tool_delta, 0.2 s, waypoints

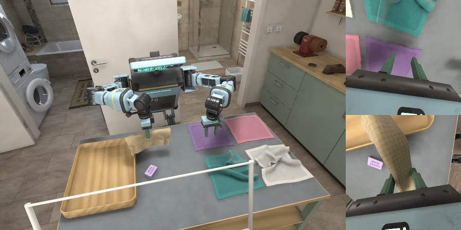R -172 742 828, 0 100 -1, -18 1 98, 43. L 184 777 847, 0 100 1, -98 1 -19, 44. Base. Camera 910, -3 60 80, 100 4 0

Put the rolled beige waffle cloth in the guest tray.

R532496497500500500496 L500500500 B500500500
